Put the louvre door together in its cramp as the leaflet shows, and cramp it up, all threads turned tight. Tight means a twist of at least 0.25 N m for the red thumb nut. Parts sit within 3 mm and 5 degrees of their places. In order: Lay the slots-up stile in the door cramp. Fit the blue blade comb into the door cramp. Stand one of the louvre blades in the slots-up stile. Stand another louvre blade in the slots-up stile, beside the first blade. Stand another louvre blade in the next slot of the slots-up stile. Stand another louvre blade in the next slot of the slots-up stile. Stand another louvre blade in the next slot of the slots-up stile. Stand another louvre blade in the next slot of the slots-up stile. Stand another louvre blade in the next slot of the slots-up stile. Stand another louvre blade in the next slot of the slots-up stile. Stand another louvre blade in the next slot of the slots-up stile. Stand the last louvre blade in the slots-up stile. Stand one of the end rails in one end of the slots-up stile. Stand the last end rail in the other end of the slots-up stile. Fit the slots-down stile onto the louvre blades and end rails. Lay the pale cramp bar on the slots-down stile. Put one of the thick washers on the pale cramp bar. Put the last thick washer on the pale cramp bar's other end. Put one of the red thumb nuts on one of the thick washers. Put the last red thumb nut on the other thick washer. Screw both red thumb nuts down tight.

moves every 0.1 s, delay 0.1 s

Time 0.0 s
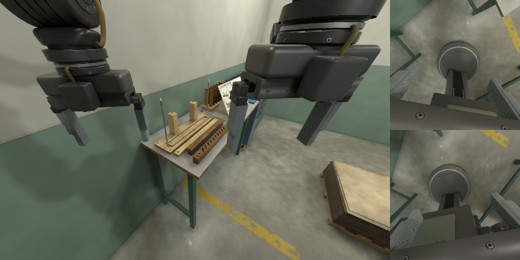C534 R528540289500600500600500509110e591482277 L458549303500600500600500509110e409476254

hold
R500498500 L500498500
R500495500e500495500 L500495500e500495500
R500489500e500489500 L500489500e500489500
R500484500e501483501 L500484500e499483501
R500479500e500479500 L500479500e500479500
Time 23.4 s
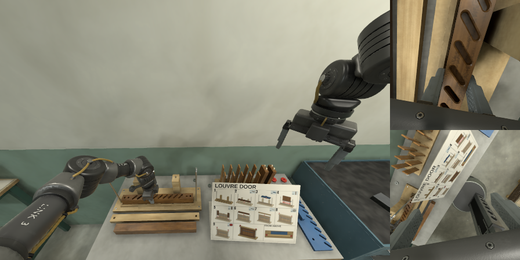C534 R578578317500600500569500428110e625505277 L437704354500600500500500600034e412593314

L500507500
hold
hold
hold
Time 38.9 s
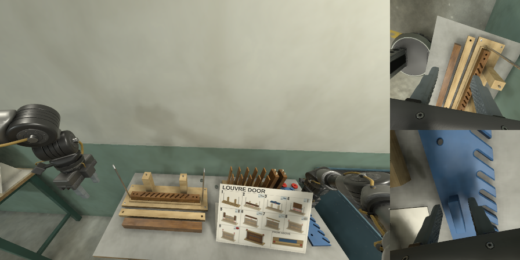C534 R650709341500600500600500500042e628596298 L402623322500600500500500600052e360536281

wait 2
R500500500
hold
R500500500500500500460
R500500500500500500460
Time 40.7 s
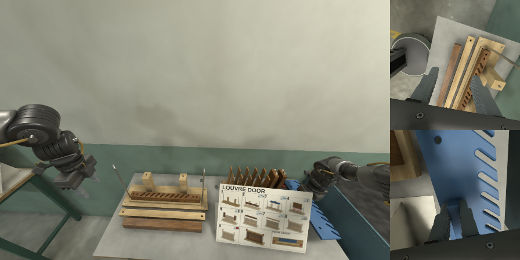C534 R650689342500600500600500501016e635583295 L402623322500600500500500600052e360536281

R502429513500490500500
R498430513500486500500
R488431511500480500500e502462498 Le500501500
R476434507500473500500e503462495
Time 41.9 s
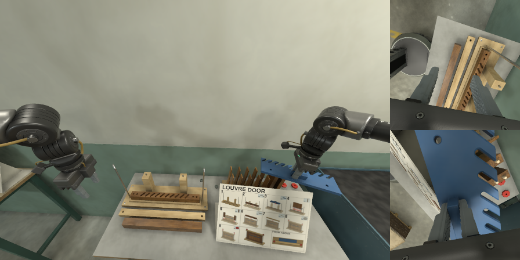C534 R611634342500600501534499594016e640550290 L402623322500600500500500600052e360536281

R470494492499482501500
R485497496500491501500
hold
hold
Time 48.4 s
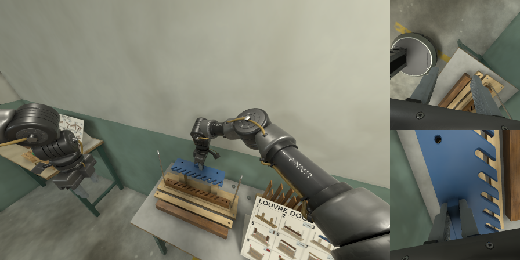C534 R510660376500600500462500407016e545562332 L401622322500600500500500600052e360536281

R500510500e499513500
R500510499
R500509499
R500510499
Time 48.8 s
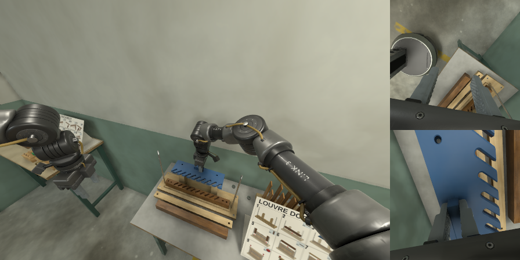C534 R510666376500600500462500407016e545569331 L401623322500600500500500600052e360536281

hold
R500502500
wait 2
R500502500500500500520
hold
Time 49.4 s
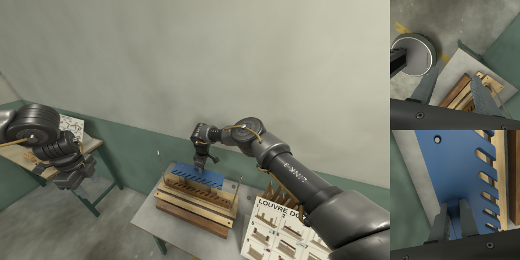C534 R510667376500600500462500407016e544570331 L402623322500600500500500600052e360536281

hold
hold
R500497500
R501487500
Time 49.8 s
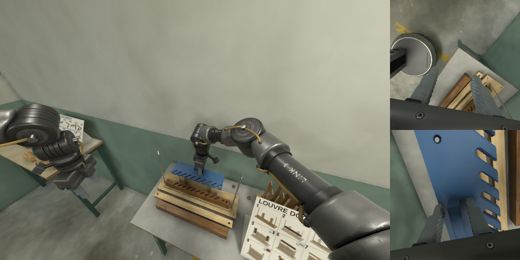C534 R510668376500600500462500407036e544570331 L402623322500600500500500600052e360536281

R501475499
R504467498500503500500
R511465495500507500500
R528468489500517500500
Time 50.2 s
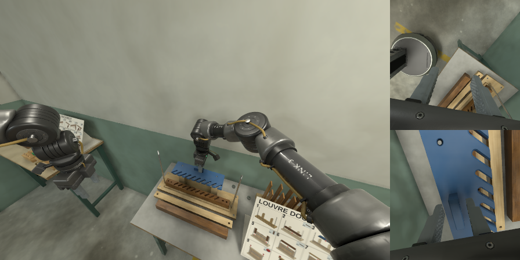C534 R510660376500600500461500408036e547564332 L402623322500600500500500600052e360536281

R546473482500527500500
R560482477499533500500
R568489475499534500500
R570496475499533500500
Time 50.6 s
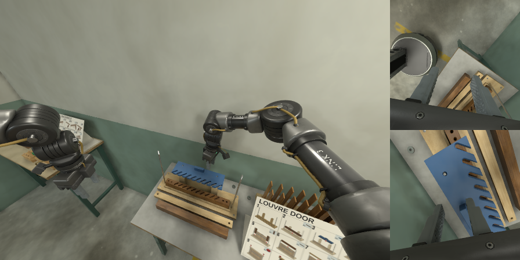C534 R525649370500600501435501424036e568556332 L402623322500600500500500600052e360536281

R571499474499532500500e574498483
R569500474499531500500
R569499474500531500500
R569499473500532500500
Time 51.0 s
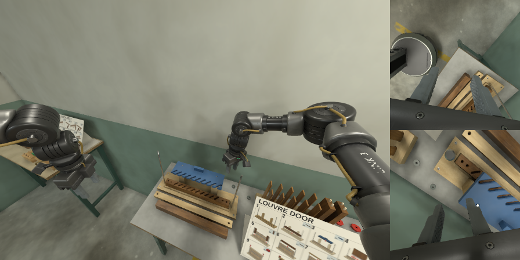C534 R551648360500600501409500458036e597555326 L401622322500600500500500600052e360536281

R569500473499532500500
R569502472499533500500
R567505473499533500500
R561513474500532500500e545507460
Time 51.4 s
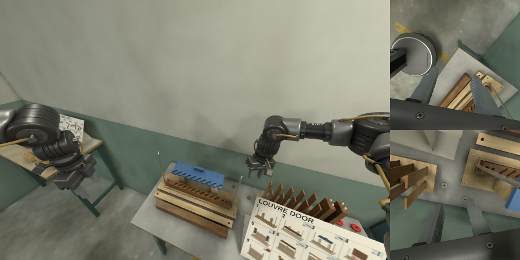C534 R577648349500600501400500499036e621557312 L401622322500600500500500600052e360536281

R553520478500528500500e535511465
R535525485500519500500
R517525493499509500500
R504516499
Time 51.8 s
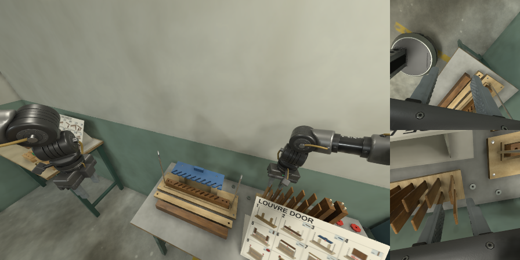C534 R598655340499600501407499536036e635561299 L401622322500600500500500600052e360536281

R500507500
hold
hold
hold
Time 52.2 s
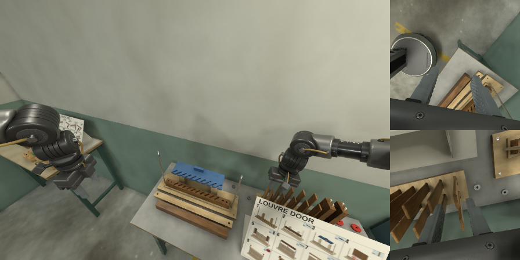C534 R599659339499600500407500538036e635563298 L402623322500600500500500600052e360536281

R500500500
hold
R498501501
R498500501
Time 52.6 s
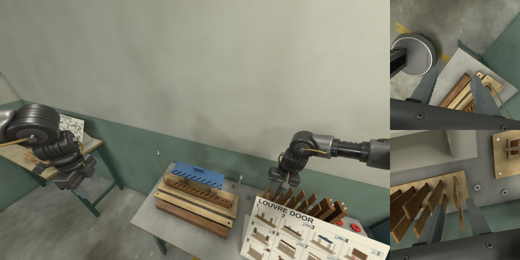C534 R599659340499600500407499537036e635563299 L401622322500600500500500600052e360536281

hold
hold
hold
hold
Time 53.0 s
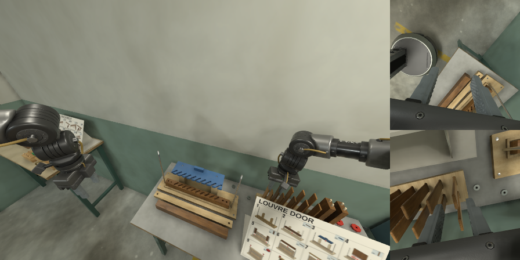C534 R599659340499600500407500537036e635563299 L402622322500600500500500600052e360536281

R500510500500501500492
R501520500
R501527499
R501525500
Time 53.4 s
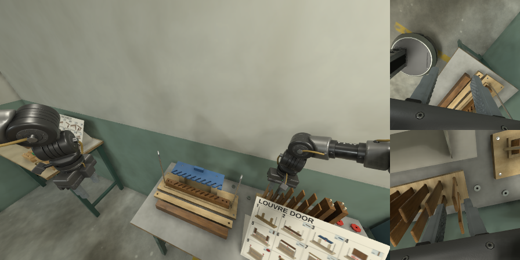C534 R599663340499600500408500538028e635565299 L402622322500600500500500600052e360536281

R500521499
R500516500
R500509499
hold
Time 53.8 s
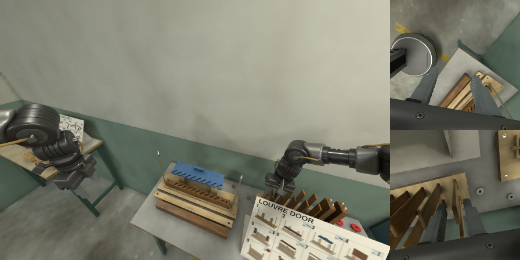C534 R599671340499600500408500538028e633570300 L401622322500600500500500600052e360536281

R500500500
hold
hold
R500500500500500500472
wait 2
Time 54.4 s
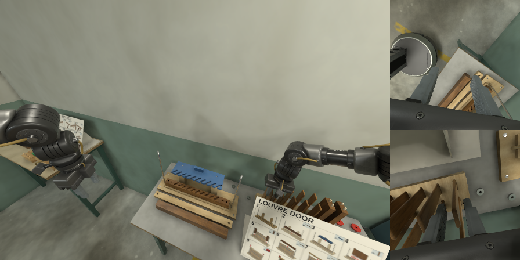C534 R599672340499600500408499538028e633570301 L401622322500600500500500600052e360536281

hold
hold
hold
R500494500
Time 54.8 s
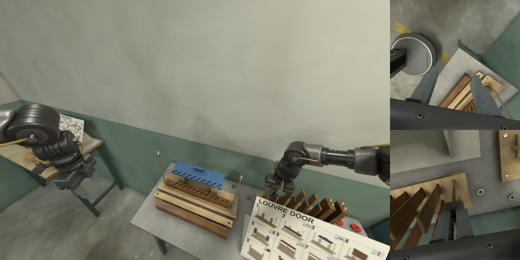C534 R599672340500600500408500538006e633570301 L401622322500600500500500600052e360536281

R500482500
R499471500
R498464499e505479496
R490460499500503500500
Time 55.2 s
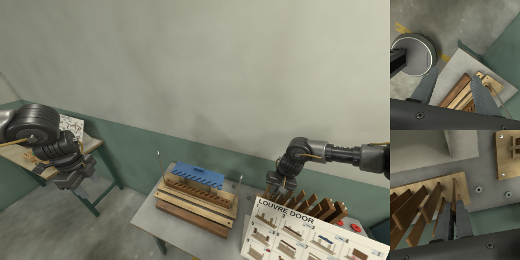C534 R599665340499600500408499538006e634568299 L401622322500600500500500600052e360536281

R477456498500506500500
R459459496500511499500e484478516
R443467492499515499500e472475527
R433480486499518500500e462480533
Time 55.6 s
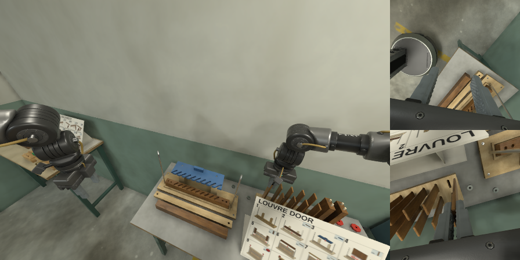C534 R588649339500600501412499547006e632559301 L401622322500600500500500600052e359536281

R429491481499519500500e458489535
R428501479499519501500e451493536
R428507483500519501500e440494538
R429512492500520501500e435500536
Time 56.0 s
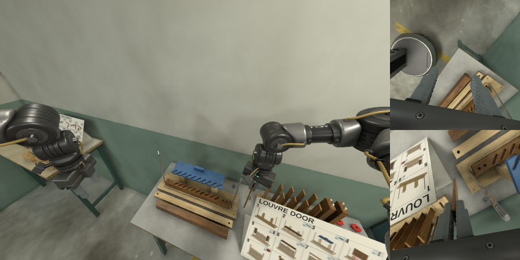C534 R561646333500600500426500567006e617553315 L402622322500600500500500600052e360536281

R429515506500521501500
R432515521499521500500
R436515531500520500500
R446513532500517501500
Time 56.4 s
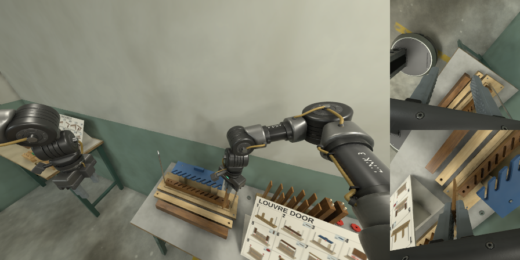C534 R535651337500600500447500585006e592555328 L402622322500600500500500600052e360536281

R459510527501513501500
R476505518501508501500
R490502509
hold
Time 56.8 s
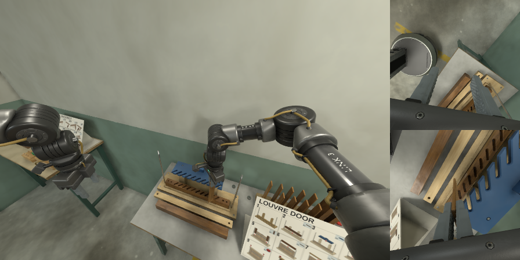C534 R520655346500600500461500592006e575560332 L402622322500600500500500600052e360536281

hold
hold
hold
hold
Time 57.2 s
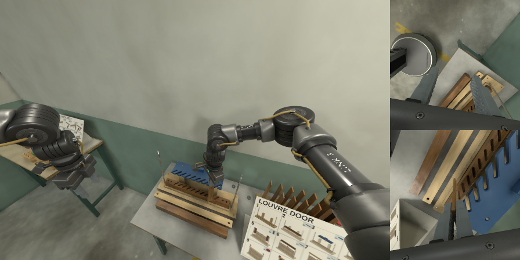C534 R520655346499600500461499592006e574561332 L401622322500600500500500600052e360536281

R505500503
R510500505
R514500507
R516499506
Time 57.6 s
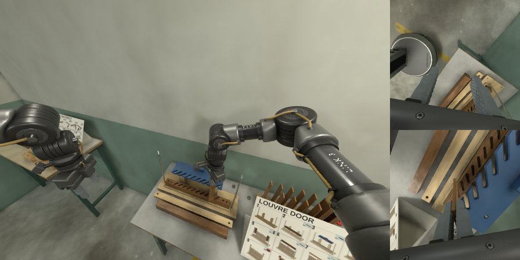C534 R522655348499600500461499592006e575561332 L402622322500600500500500600052e360536281

R517499507e511494498
R518500507500500499500e510495498
R515503507
R511506505
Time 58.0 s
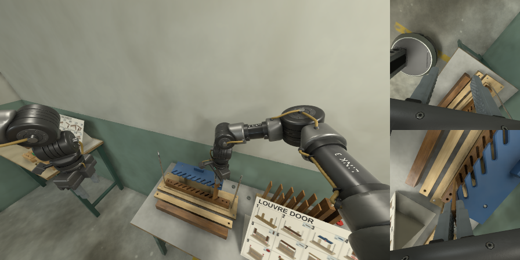C534 R529655350500600500461500592006e580559331 L401623322500600500500500600052e360536281

R506508503
R503509501
R501510500
R500510500
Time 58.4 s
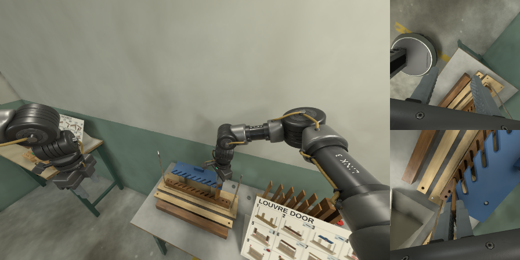C534 R531658351500600500461500592006e581561331 L401622322500600500500500600052e360536281

R500508500
hold
hold
hold
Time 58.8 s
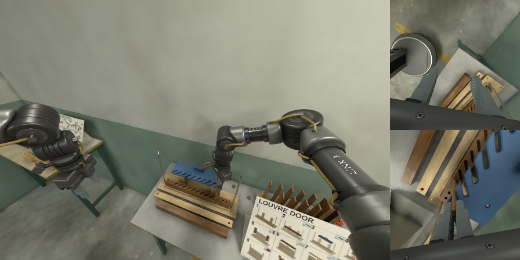C534 R531660352500600500461500592006e581563331 L402622322500600500500500600052e360536281

R501502500500500500522
hold
hold
hold
R500497500
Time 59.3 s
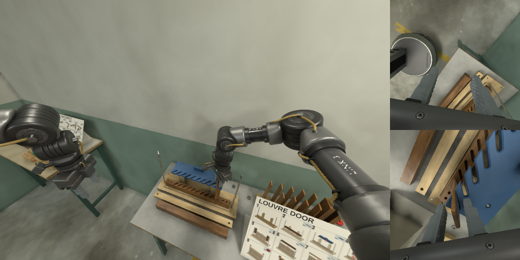C534 R531661351500600500461500592028e581563331 L401622322500600500500500600052e360536281

R500486500
R500474500
R503466501500498500500
R510465503500495500500
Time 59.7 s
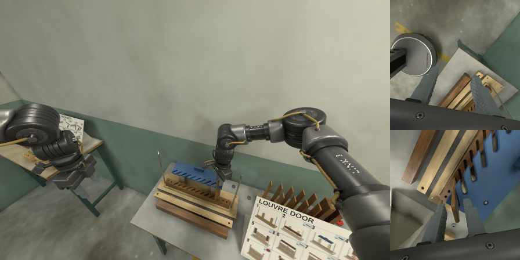C534 R531655351500600500461500592028e583558330 L401622322500600500500500600052e360536281

R527466509500488500500
R547469513500481500500e535473487
R564481511500478500500e547479482
R573495506500478500500e553489478
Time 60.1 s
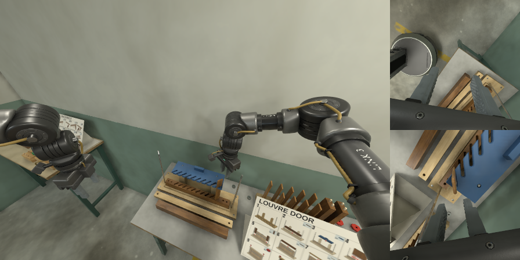C534 R540643354500600501449499586028e591551328 L402622322500600500500500600052e360536281

R575505496500480500500e555500475
R574509487500481500500e557502470
R572509479500482500500
R570510474500483499500
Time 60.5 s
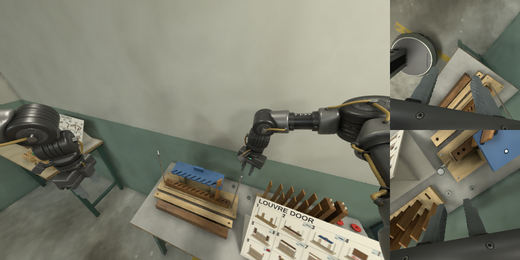C534 R568643353500600501427499568028e611548318 L401622322500600500500500600052e360536281

R569510471500483499500
R568513470500483500500
R563519472500484500500
R555525475500486500500e535521461
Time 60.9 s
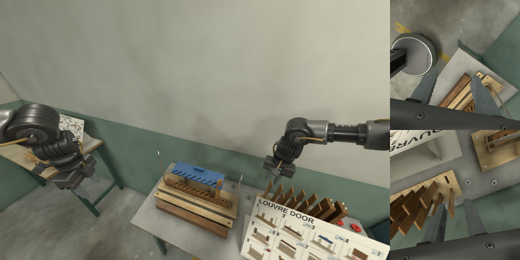C534 R595647342500600501413499550028e632551302 L402622322500600500500500600052e360536281

R536527484500491499500e521523476
R518526492e509522490
R504517499e502513499
hold
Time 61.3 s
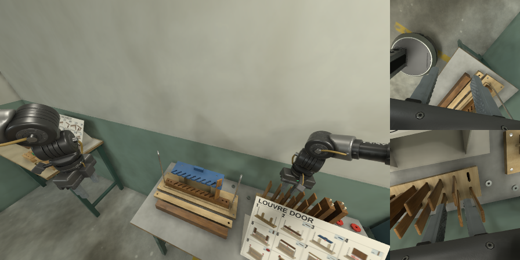C534 R610657335500600500408500538028e640559291 L401622322500600500500500600052e359536281

R499501500500500500500
hold
hold
R501510500
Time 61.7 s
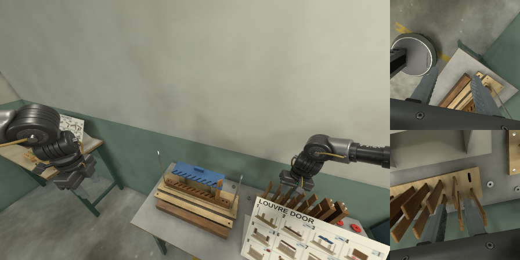C534 R610659335500600500407500538028e641561291 L402623322500600500500500600052e360536281

R501520501
R500526500
R500525500500499500500
R500521500
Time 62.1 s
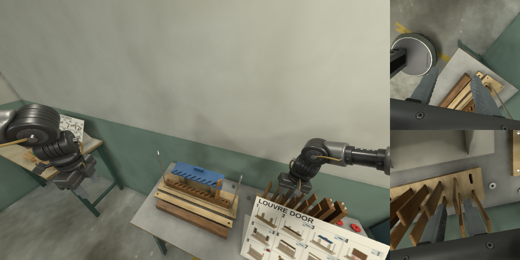C534 R610665335500600500407500538028e640564292 L401623322500600500500500600052e360536281

R500516500
R500509499
hold
R500500500
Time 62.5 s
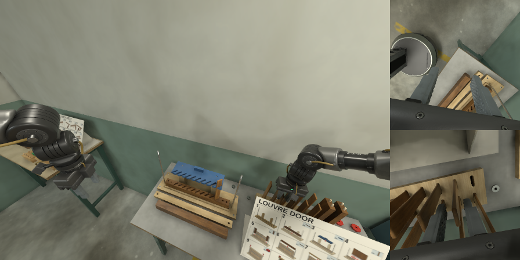C534 R610672335500600500407500537028e639567294 L401623322500600500500500600052e360536281

hold
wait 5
R500499499500500500472
hold
hold
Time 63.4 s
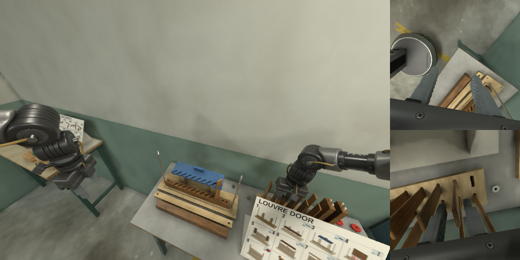C534 R610672335500600500407500537026e639567294 L401623322500600500500500600052e360536281

R500500500
hold
hold
R500494500
R500484500
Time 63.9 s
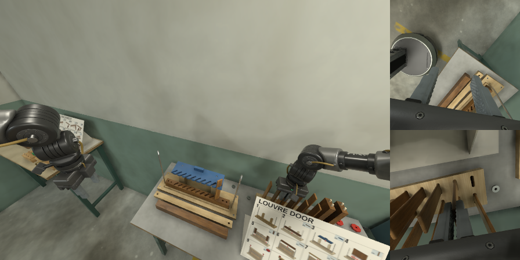C534 R610672335500600500407500537006e639567294 L401623322500600500500500600052e360536281

R500474500
R499468500
R493464502500502500500
R482461505500505500500e495482505
